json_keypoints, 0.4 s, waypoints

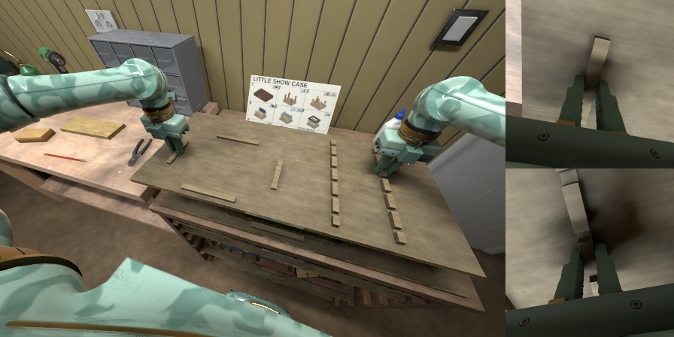R 544 -244 148, -3 0 -100, 1 -100 0, 15. L 445 366 150, -2 -1 -100, 1 -100 1, 15. Base. Head 17 50. Camera 144 24 524, 61 19 -77, 29 -96 0
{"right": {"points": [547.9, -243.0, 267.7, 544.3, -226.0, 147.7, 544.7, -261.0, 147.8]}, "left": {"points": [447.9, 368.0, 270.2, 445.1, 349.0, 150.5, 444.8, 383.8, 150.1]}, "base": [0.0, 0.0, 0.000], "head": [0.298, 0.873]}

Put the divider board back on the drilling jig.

{"right": {"points": [557.4, -272.8, 262.2, 547.0, -262.9, 142.6, 547.5, -283.2, 142.6]}, "left": {"points": [458.0, 338.3, 270.1, 448.4, 326.8, 150.6, 448.2, 347.0, 150.4]}, "base": [0.0, -0.1, 0.000]}
